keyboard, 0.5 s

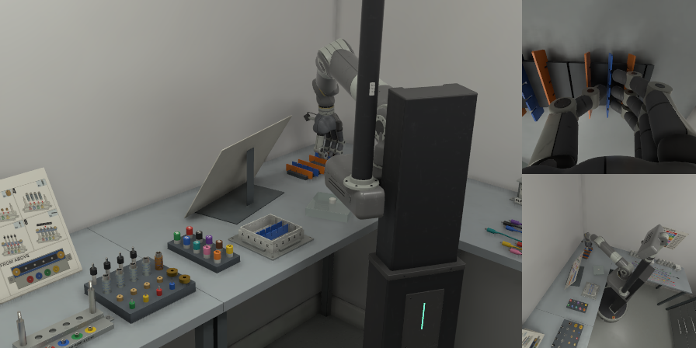R 264 937 2546, 8 99 9, 68 -12 73, 7, tips 0 -16 176, 30 14 178, 0 14 178, -30 14 178. Camera 976, 0 37 93, 100 -1 0

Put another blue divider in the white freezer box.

> x7 thumb 0 4 -1 index 0 -3 0 middle 0 -3 0 ring 0 -3 0
